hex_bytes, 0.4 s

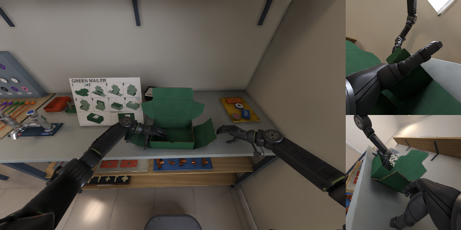R 274 531 359, -42 87 27, -72 -50 47, 61, tips 12 3 104, 18 77 106, 3 77 105, -10 77 102, -24 78 90. L -89 587 386, 45 89 0, -89 45 3, 62, tips 103 -15 37, 18 -89 104, 4 -90 105, -10 -90 102, -24 -87 86. Base. Head 0 45. Camera 594, 0 71 71, 100 0 0

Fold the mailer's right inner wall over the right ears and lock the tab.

8E795D8B274C85577D3C9800800800800800800800800800800800800800800800800800800800800800396800800800800800800800800800800800800800800800800800800800800
